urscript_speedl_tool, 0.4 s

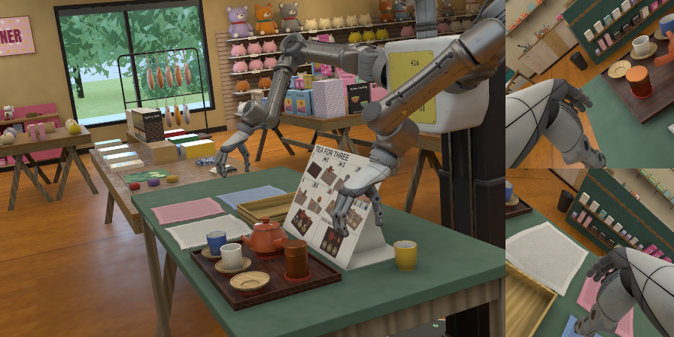R -112 431 1944, 0 100 0, -93 0 -38, 77, tips 11 4 134, 25 97 136, 7 97 136, -11 98 132. L 203 423 1195, 0 100 0, 94 0 34, 83, tips 11 -2 134, 25 -100 136, 6 -101 135, -12 -102 132. Base. Camera 593, -2 21 98, 99 11 0

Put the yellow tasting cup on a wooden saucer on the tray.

speedl(in_tool([0.000, -0.009, -0.005, -0.01, 0.00, 0.00]), a=5) # right
rq_move(65) # right
set_thumb([0.000, 0.000, 0.000]) # right
set_index([0.000, 0.000, 0.000]) # right
set_middle([0.000, 0.000, 0.000]) # right
set_ring([0.000, 0.000, 0.000]) # right
speedl(in_tool([0.002, 0.010, -0.005, 0.01, 0.00, 0.00]), a=5) # left
rq_move(52) # left
set_thumb([0.000, 0.000, 0.000]) # left
set_index([0.000, 0.000, 0.000]) # left
set_middle([0.000, 0.000, 0.000]) # left
set_ring([0.000, 0.000, 0.000]) # left
set_base([-0.236, -0.002, 0.004])
